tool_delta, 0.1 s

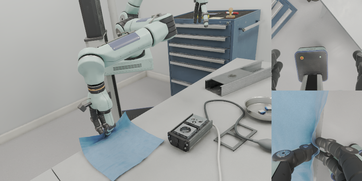R -183 482 688, -2 100 2, -68 -3 74, 0, tips 0 -9 177, 15 6 179, -15 5 179. L 386 245 1403, 0 100 0, 2 0 -100, 152, tips 0 92 177, 15 -91 178, -15 -91 178. Camera 1273, -6 43 90, 99 13 0

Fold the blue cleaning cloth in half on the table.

R500485498481500500501t500513494i500490495m500491496 L500500500
